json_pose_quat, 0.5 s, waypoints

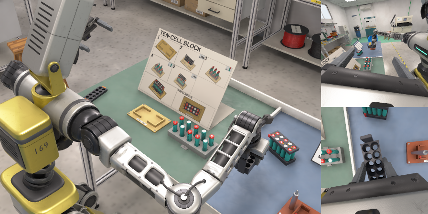R 414 -508 137, 35 3 -94, 9 -100 0, 46. L 338 126 370, 3 -100 -7, -94 0 -33, 110. Base. Camera -387 -854 996, 58 53 -62, 68 -74 0
{"right": {"position": [0.414, -0.508, 0.137], "rotation": [0.010, -0.983, -0.044, -0.179], "gripper": 0.046}, "left": {"position": [0.338, 0.126, 0.370], "rotation": [0.387, 0.430, -0.591, 0.562], "gripper": 0.110}, "base": [0.000, 0.000, 0.000]}

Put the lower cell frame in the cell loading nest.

{"right": {"position": [0.348, -0.505, 0.136], "rotation": [0.017, -0.980, -0.093, -0.173], "gripper": 0.036}}
